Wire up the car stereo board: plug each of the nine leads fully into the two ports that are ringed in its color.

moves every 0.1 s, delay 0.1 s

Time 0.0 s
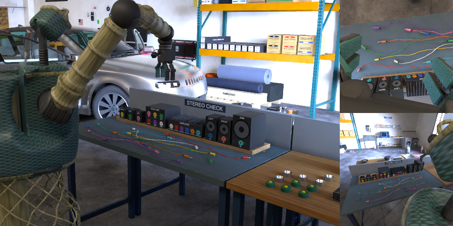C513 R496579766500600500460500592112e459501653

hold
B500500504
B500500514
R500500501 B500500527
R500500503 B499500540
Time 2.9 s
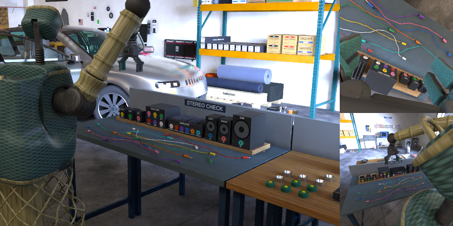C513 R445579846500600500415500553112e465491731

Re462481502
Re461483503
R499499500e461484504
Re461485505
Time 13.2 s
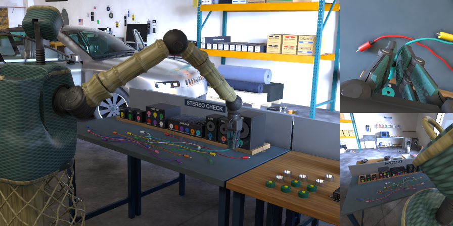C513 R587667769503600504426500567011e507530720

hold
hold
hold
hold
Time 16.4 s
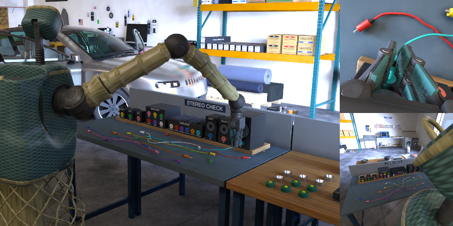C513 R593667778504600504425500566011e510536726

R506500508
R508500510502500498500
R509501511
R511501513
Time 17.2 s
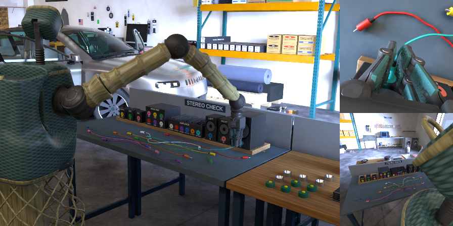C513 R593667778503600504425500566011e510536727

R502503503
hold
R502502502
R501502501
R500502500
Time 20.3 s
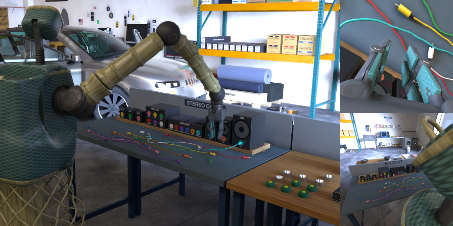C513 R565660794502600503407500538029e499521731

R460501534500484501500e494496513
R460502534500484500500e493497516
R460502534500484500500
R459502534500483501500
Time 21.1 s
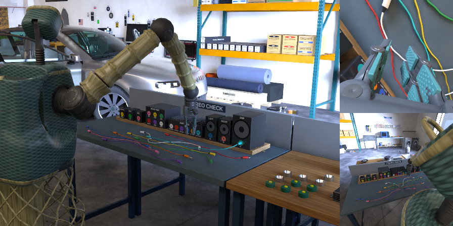C513 R530662823500600502401500488029e492518748

R460502533500484500500
R460502533500484501500
R460502534500484501500
R461502534500484500500e492505523
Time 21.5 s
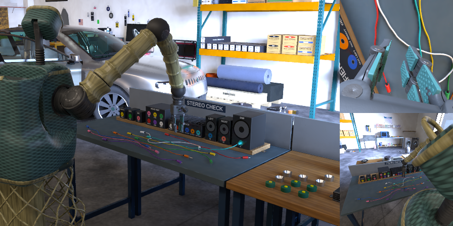C513 R513663838499600501407500464029e487518759

R461502534500484500500
R460502534500483500500
R460503533500483500500
R460504533500484500500
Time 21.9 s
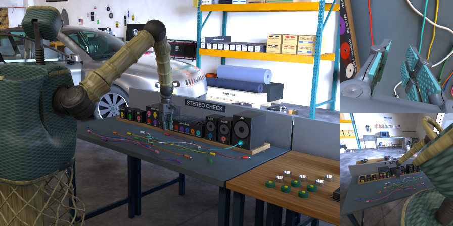C513 R495664853500600501419500441029e482520770

R461505533500484500500
R461508533500484500500
R462509533500484500500
R466511529500485500500
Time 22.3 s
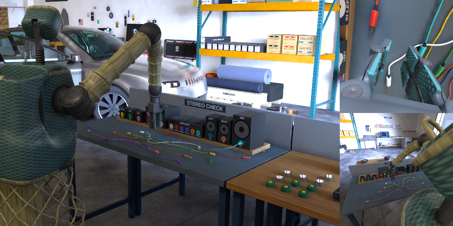C513 R478666868500600500436500423029e476524783

R472511524501488500500
R480509516501492500500e497512514
R488507509500495500500e500509508
R495504505500497500500e500505504
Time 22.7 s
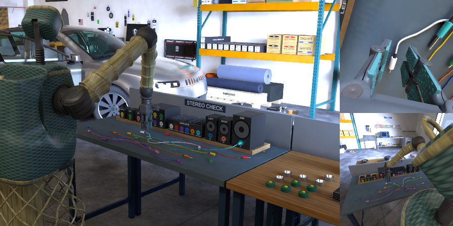C513 R466671878500600500451500413029e472530792

Re500502501
hold
hold
hold
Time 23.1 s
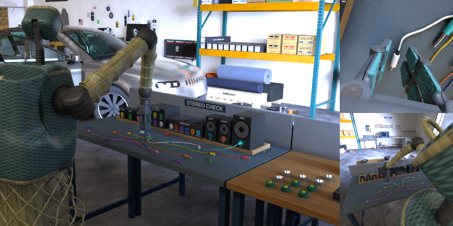C513 R464672880501600499453500411029e471531794

hold
hold
R499499499
hold
R500500499
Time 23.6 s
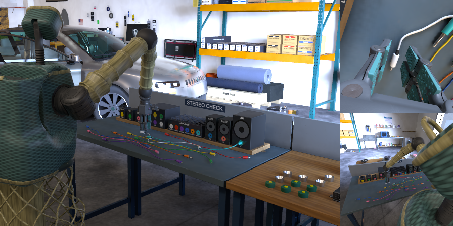C513 R464672879500600500453500412029e471531793

hold
hold
R500503500500500500492
R500507499500501500500
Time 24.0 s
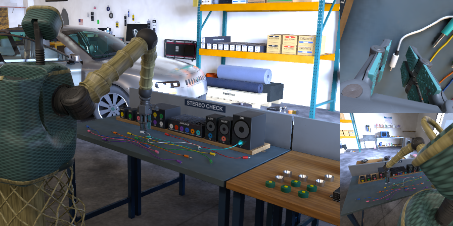C513 R464672879500600500453500412029e472531793

R500512499500502500500
R500515499500502500500
R500513499
R500509499
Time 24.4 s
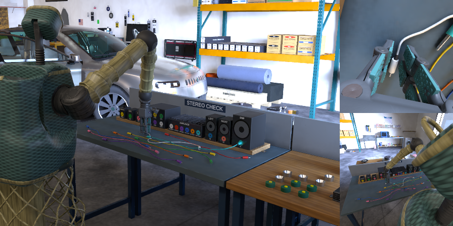C513 R465678879500600499451500413021e471534795

hold
hold
R499501500500500500500
R499501500500500500478
hold
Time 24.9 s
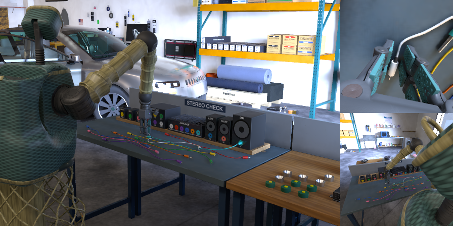C513 R465679879500600500451500413021e471535796

hold
R500501500
hold
hold
hold
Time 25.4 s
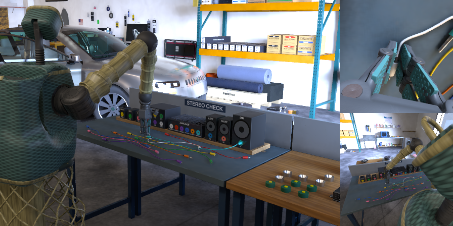C513 R464679879500600500451500413011e472535796

hold
R500499500
R500498499
R501494499500501500500
R502491499500504500500
R502490498500510500500
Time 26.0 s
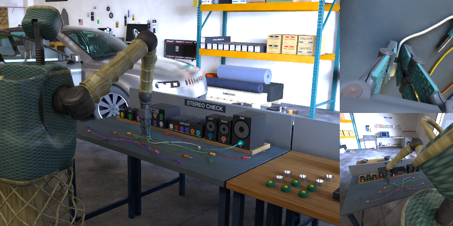C513 R465678879500600500451500413011e472534796

R502490498500516500500
R502490499500518500500
R502490498500519500500
R502490498500519500500
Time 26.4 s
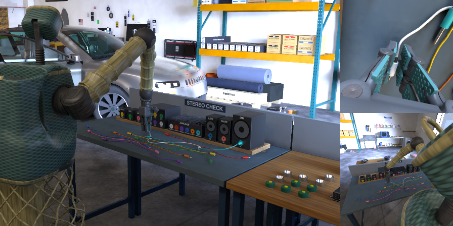C513 R466674878500600500434500425011e469530795

R502490498500519500500
R502491498500519500500
R502490499500519500500
R502490498500518500500
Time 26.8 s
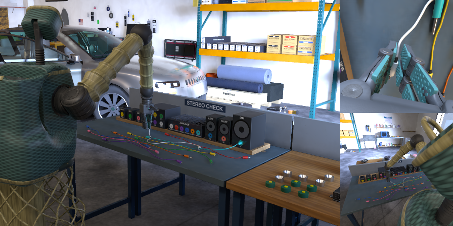C513 R467670877500600500415500448011e464525794

R502491497500518500500
R503491497500519500500
R503491497499519499500
R503492497499519500500
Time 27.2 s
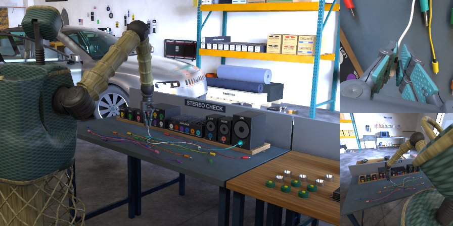C513 R468666876500600501404500474011e459521794

R504493497500519500500
R507496497500519500500
R509499498500519500500
R509502501500519500500
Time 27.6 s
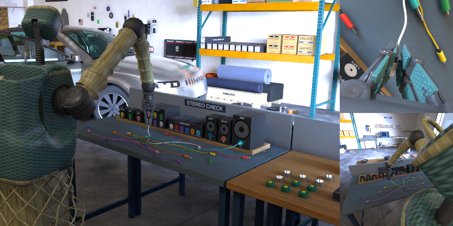C513 R470663874500600500400500503011e454518794

R508504502500518499500
R508505501500518499500
R507505502500519499500
R508505502500519500500
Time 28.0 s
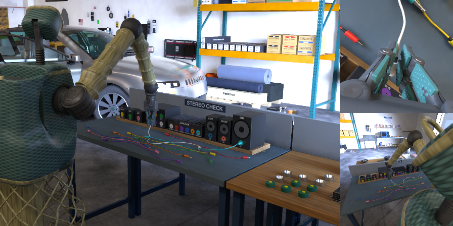C513 R474665875500600500405500531011e451518797

R507505502501519500500
R507505502501518500500
R506504502500517499500
R505503502500513499500
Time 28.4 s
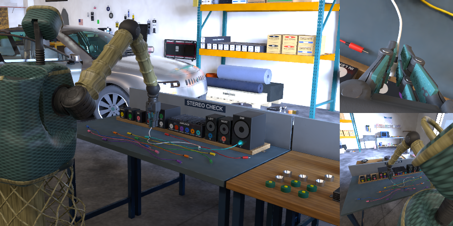C513 R477667876500600501418500557011e448520801

R502503502500508500500
R501501500
R501500499500501500500
hold
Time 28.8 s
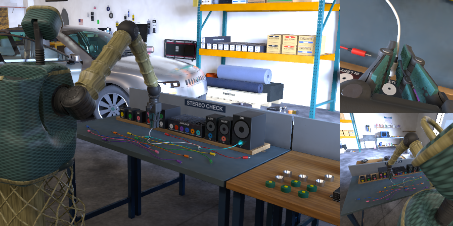C513 R479668876501600500426500567011e446521803

hold
hold
R500499502
R501499504
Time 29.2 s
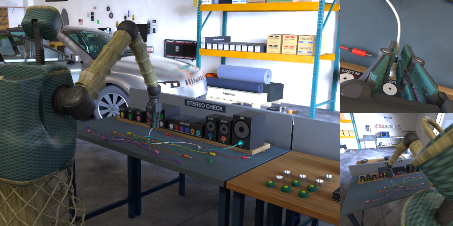C513 R479668876501600501426500568011e446521803

R501498506
R501498506e504502500
R501498506500501500500
R501498505
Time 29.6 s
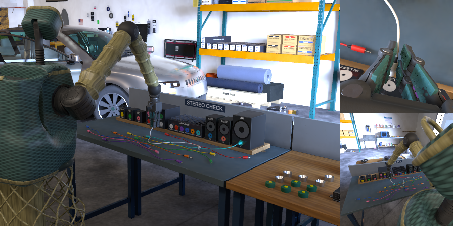C513 R479668879501600500426500568011e447522803

R501499505
R501499505
R503499504
R504499504
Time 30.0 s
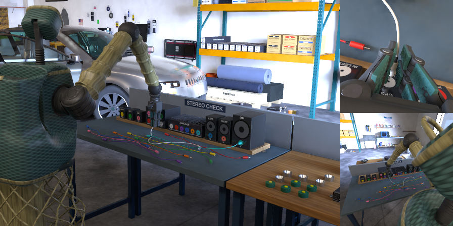C513 R480667881501600500427500568011e447523804

R503500503
R503500503
R503500504
R504500505
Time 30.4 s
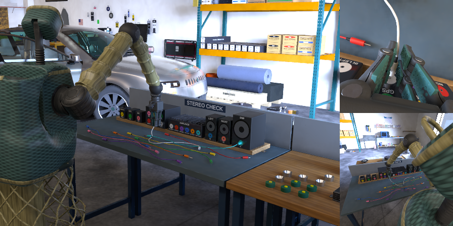C513 R482667882501600500427500568011e448524804

R504500505
R504500505
R504500505
R504500505
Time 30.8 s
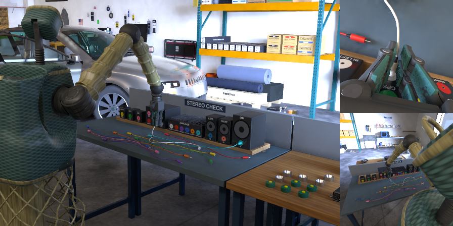C513 R483667884500600500427500568011e448526805

R505500506
R506500508
R508501509
R509501511
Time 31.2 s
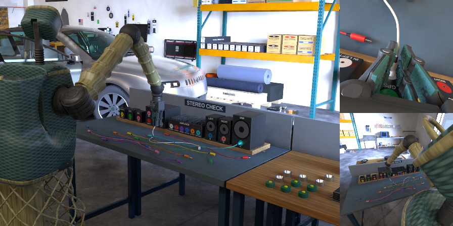C513 R483667884500600499427500568011e449527806

R511501512
R501502502500500500500
R501502502501500499500
hold
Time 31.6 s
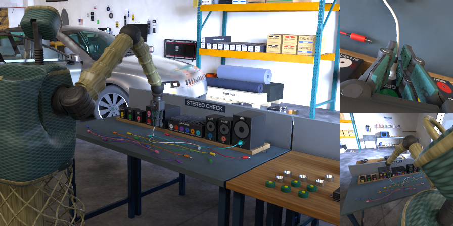C513 R483667884499600499427500568011e449527806

hold
hold
hold
R500500501501499500500
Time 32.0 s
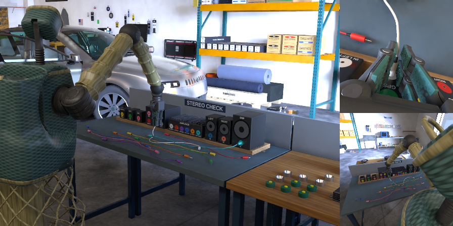C513 R483667884500600499427501568011e448526806

R499500499
R498500499
hold
R498500499500500500500
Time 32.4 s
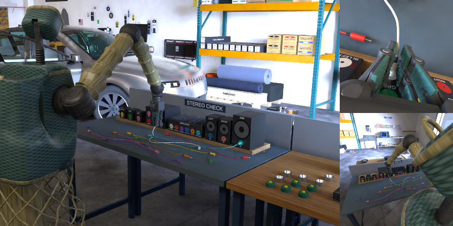C513 R483667884501600500427500568011e448525805

hold
hold
R500499500500500500500
hold
hold
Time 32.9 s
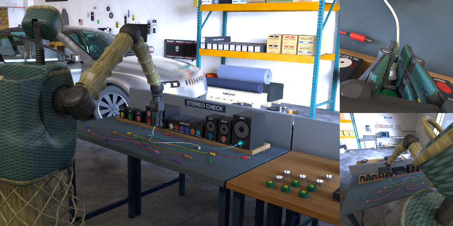C513 R483667884501600501427500568011e448525805

hold
R499500500500500500519
hold
hold
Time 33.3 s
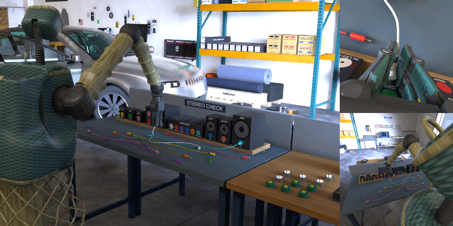C513 R483667884501600500427500568013e448525805

hold
R500499499
R500497498
R499494496
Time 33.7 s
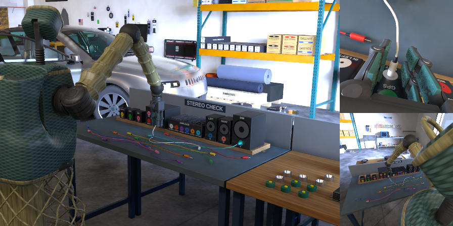C513 R483667884501600500427500568030e448525805

R499488493500497500500
R500482490499493500500
R500479489499488500500
R500478489499484499500
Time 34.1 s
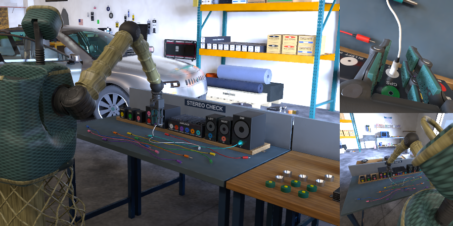C513 R483662881501600500423501564030e448521801

R501478488499482499500
R502477487499481499500
R502478486499481499500
R503479486500481499500
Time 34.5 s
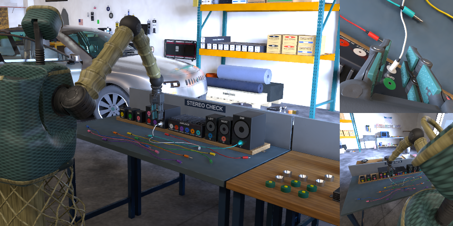C513 R483652876502600499409502542030e450514793

R504481485500481499500
R506484484499481499500
R509494485499481499500
R513507488499481499500
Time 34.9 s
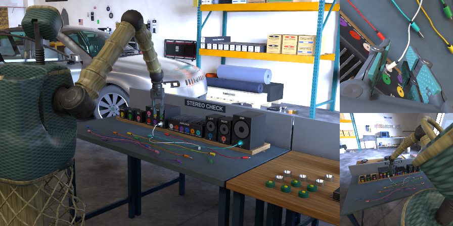C513 R485644869504600500401504514030e454508783

R514517492500481499500
R514521497500481499500
R513522498500481499500
R512522500500481499500
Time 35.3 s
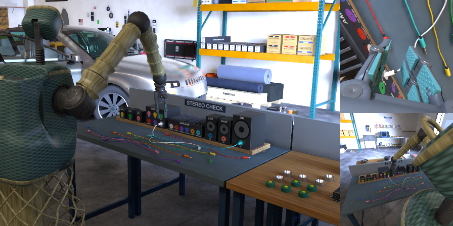C513 R491650865506600501401506484030e463511780

R512522500501481499500
R511522501501481498500
R511522501501482498500
R511522501501482499500
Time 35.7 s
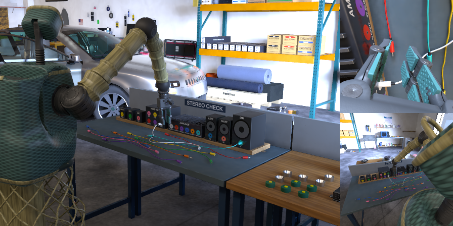C513 R497660865507600504410508457030e472518780

R511522501501482499500
R511520501501482499500
R508516501501486499500
R505510501501491499500
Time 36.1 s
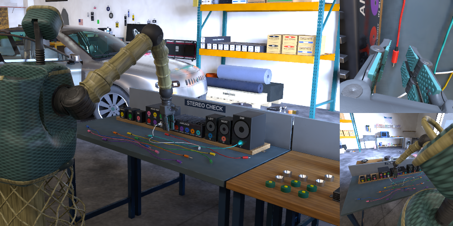C513 R502669866507600507426510434030e480526780

Re507506498
R500500500500499500500
hold
hold
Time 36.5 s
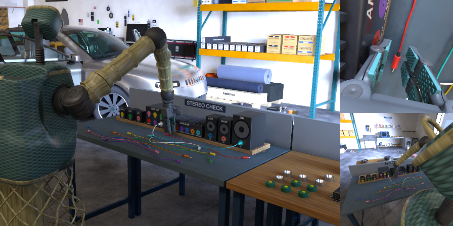C513 R503672866507599508432511428030e484529779

hold
hold
R498503500500500500491
R498506499
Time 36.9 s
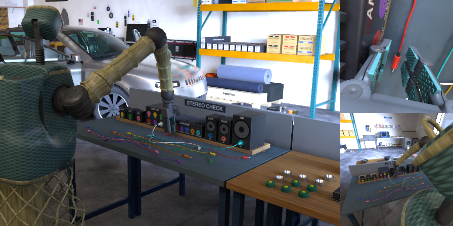C513 R503672866507599508432511428030e484529779

R498511499
R498515499499501499500
R498513500
R499508501
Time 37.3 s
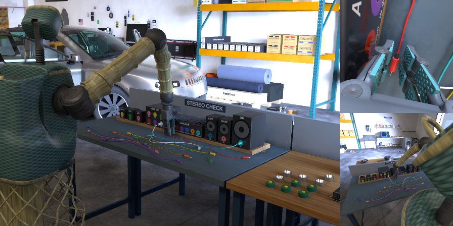C513 R503677866508599507431510428021e483531781

R500503500
R500502499501500500479
hold
hold
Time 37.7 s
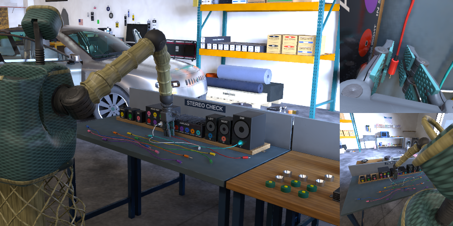C513 R502678866508599508431511428021e483532782

hold
hold
hold
R498498499
R495494498499501500500
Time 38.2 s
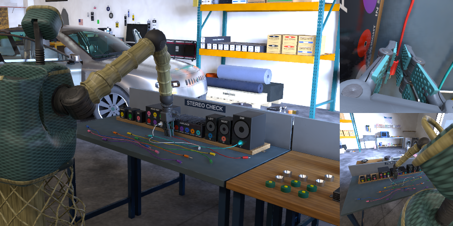C513 R502679866508599508431511428011e483532782

R490487497499507500500
R486481496499513501500
R482477496499516501500
R481476496499517501500
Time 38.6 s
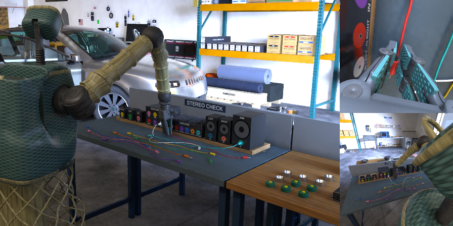C513 R499674864508600506424510435011e479527782

R481478497499518501500
R480479499499519501500
R478480502499519501500
R477482506499518501500
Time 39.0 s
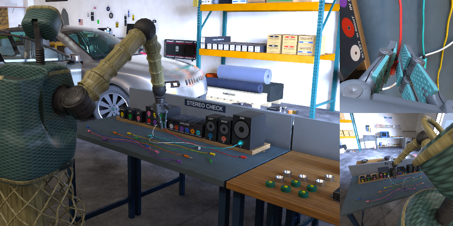C513 R490664863508600503409508458011e468517783

R478487512500518501500
R479492517500518502500
R479496520500518502500
R480499522500518501500
